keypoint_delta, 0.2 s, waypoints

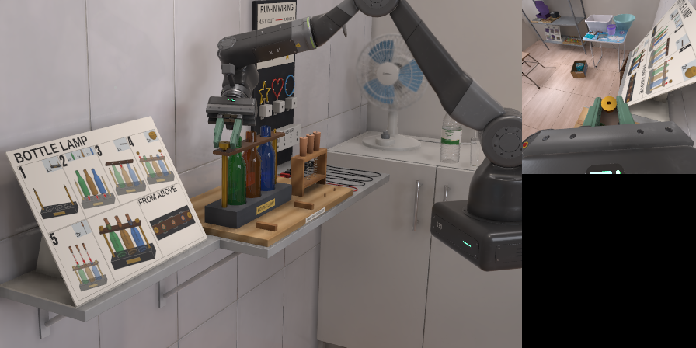R -74 374 1679, -13 59 -80, -99 0 16, 27. Camera 586, 0 26 97, 100 -2 0

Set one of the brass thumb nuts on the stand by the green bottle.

R500501500514500497485500502
